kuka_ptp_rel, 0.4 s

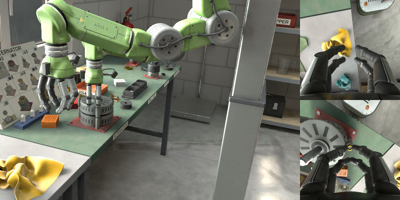R joints -36 9 25 67 135 127 51, 455 71 116, 0 0 -100, -49 87 0, 7, tips 18 -11 146, 18 12 146, -18 6 145, -18 -5 146. L joints 34 -32 92 47 52 -138 9, 394 412 240, 0 0 -100, -99 17 0, 23, tips 18 20 147, 18 -20 147, -18 -19 147, -18 19 147. Torso joints 781. Base. Camera -107 1170 614, 27 -90 -36, -95 -31 8

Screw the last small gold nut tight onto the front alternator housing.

R: PTP_REL {A1 1.41, A2 0.22, A3 -3.90, A4 5.08, A5 -1.74, A6 2.38, A7 45.82}
R: GRIP(0.0)
L: PTP_REL {A1 0.05, A2 0.02, A3 -0.02, A4 -0.01, A5 0.01, A6 0.00, A7 -0.05}
L: GRIP(23.3)
